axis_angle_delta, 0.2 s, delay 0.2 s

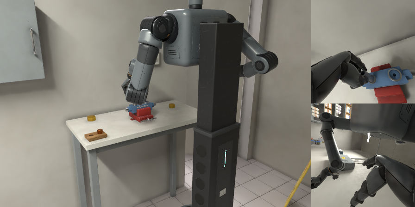R 277 -130 1229, 83 54 -12, -34 66 67, 96, tips 17 -13 122, 29 106 123, 6 107 125, -18 107 121. L 467 94 1001, -9 -15 -98, -98 -19 12, 11, tips 17 -33 123, 25 -63 124, 6 -59 124, -14 -43 56. Base. Camera -834 923 1420, 76 -59 -29, -62 -79 -1

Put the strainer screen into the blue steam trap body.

right position: 0.0 0.0 0.0; thumb: 0.0 0.0 0.0
left position: -0.5 -0.5 -0.2; rotation: 0.69 -0.72 0.00 8.7; gripper: 0.0; thumb: 0.1 -1.4 -0.4; index: -0.1 0.9 -0.3; middle: 0.0 0.5 -0.2; ring: 0.0 0.0 0.0
base: 0.0 0.0 0.0
